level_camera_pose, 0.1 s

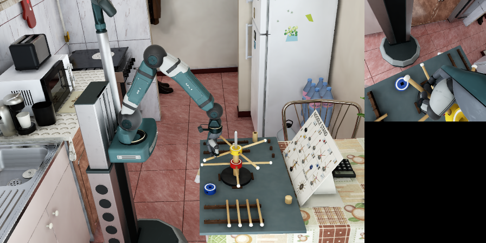R 80 1022 1418, 19 80 -57, -26 60 76, 0, tips 18 37 106, 19 54 108, 6 45 62. Base. Camera 1192, -4 50 87, 100 8 0
R520756604519580443474560576000t500500500i500500500m500500500 B500500500

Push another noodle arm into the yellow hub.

R522755602527580446464560571000t503520487i505479483m500500501
